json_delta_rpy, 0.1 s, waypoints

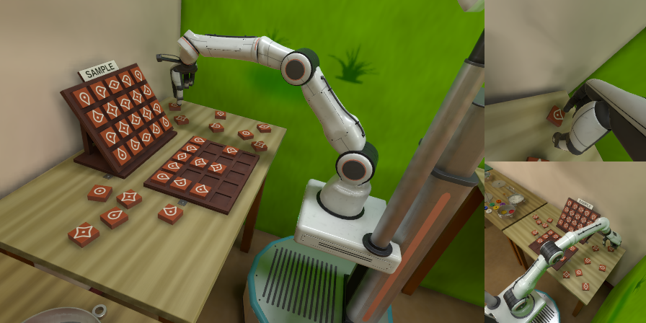R 822 -213 67, 0 0 -100, 62 -79 0, 35, tips 21 27 177, 21 106 179, 9 61 105, -14 57 94, -30 55 85. Base. Camera 229 924 602, 19 -82 -55, -94 -31 14

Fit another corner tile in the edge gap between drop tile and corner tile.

{"arm": {"position": {"x": 17.9, "y": -10.4, "z": -14.4}, "rotation": {"roll": -0.9, "pitch": -0.6, "yaw": -2.0}, "thumb": {"thumb_x": 0.0, "thumb_y": 0.1, "thumb_z": 0.0}, "index": {"index_x": -0.1, "index_y": 0.4, "index_z": 0.0}, "middle": {"middle_x": -0.2, "middle_y": 0.5, "middle_z": 0.1}, "ring": {"ring_x": 0.0, "ring_y": 0.1, "ring_z": 0.0}, "little": {"little_x": 0.3, "little_y": -0.1, "little_z": 0.0}}}
